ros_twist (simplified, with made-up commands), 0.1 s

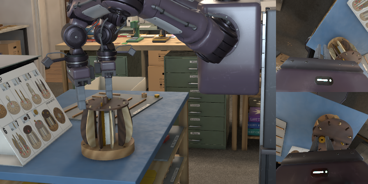R 454 -25 193, 0 0 -100, -36 93 0, 23. L 464 211 220, -2 -6 -100, 54 -84 4, 8. Base. Camera -27 1445 574, 24 -94 -24, -97 -24 -4

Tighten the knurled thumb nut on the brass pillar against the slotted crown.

right_twist: {linear: {x: 0.000, y: -0.004, z: 0.000}, angular: {x: 0.03, y: 0.00, z: -0.25}}
right_gripper: {position: 0.038}
left_twist: {linear: {x: 0.000, y: 0.000, z: 0.000}, angular: {x: 0.00, y: 0.00, z: 0.00}}
left_gripper: {position: 0.009}
cmd_vel: {linear: {x: 0.000, y: 0.000}, angular: {z: 0.00}}
